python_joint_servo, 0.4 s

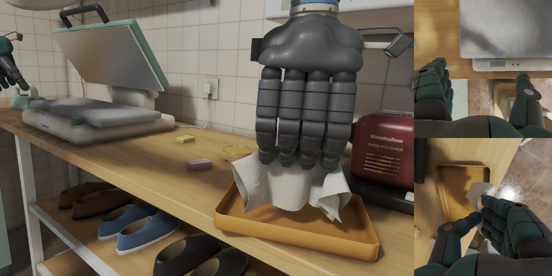R joints 36 67 43 -128 101 -55, 457 -747 1004, -1 -1 -100, -93 -38 1, 0, tips 0 -16 178, 43 7 182, 14 7 182, -14 7 182, -43 7 182. L joints 1 78 129 66 -79 129, 441 406 1031, 41 0 -91, 0 -100 0, 156, tips 0 97 180, 43 -93 183, 14 -93 183, -14 -93 183, -43 -93 183. Torso joints 565. Camera 68 -901 1115, 74 63 -24, 65 -76 3
right.servo_j([0.632, 1.173, 0.750, -2.227, 1.754, -0.957])
right.gripper.move(0.000)
right.move_thumb(0.000, -0.016, 0.178)
right.move_index(0.043, 0.007, 0.182)
right.move_middle(0.014, 0.007, 0.182)
right.move_ring(-0.014, 0.007, 0.182)
right.move_little(-0.043, 0.007, 0.182)
left.servo_j([0.021, 1.363, 2.257, 1.151, -1.381, 2.259])
left.gripper.move(0.156)
left.move_thumb(0.000, 0.097, 0.180)
left.move_index(0.043, -0.093, 0.183)
left.move_middle(0.014, -0.093, 0.183)
left.move_ring(-0.014, -0.093, 0.183)
left.move_little(-0.043, -0.093, 0.183)
torso.move(0.565)

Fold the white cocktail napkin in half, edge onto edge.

right.servo_j([0.487, 1.249, 0.839, -2.142, 1.771, -0.951])
right.move_thumb(0.000, -0.013, 0.177)
right.move_index(0.043, 0.005, 0.182)
right.move_middle(0.014, 0.005, 0.182)
right.move_ring(-0.014, 0.005, 0.182)
right.move_little(-0.043, 0.005, 0.182)
